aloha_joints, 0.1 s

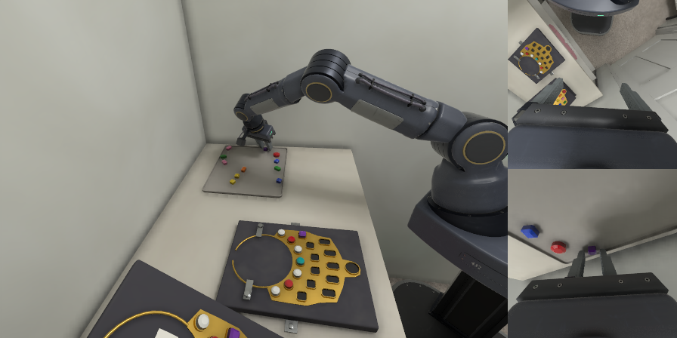R joints 50 52 -46 56 1 61 93, 145 -775 24, -46 -13 -88, 28 -96 0, 28. L joints -42 24 5 55 -17 115 42, 376 30 467, 0 0 -100, 0 100 0, 110. Torso joints 505. Base. Camera 722 -117 518, -50 -65 -57, -77 64 -5
[-0.734, 0.422, 0.089, 0.955, -0.301, 2.010, 0.725, 1.00, 0.878, 0.911, -0.798, 0.974, 0.018, 1.066, 1.619, 0.25, 0.505, 0.000, 0.000, 0.000]

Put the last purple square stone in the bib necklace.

[-0.734, 0.422, 0.089, 0.955, -0.301, 2.010, 0.725, 1.00, 0.880, 0.907, -0.796, 0.975, 0.023, 1.068, 1.623, 0.00, 0.505, 0.000, 0.000, 0.000]
